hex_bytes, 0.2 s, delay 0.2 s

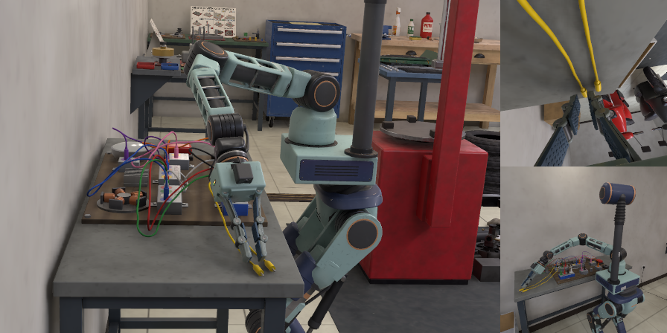R 33 511 1319, 24 68 -69, 94 0 33, 18. Base. Camera 548, 1 25 97, 100 -5 0

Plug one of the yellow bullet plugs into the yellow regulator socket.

8147FF856800800800DEF800800800
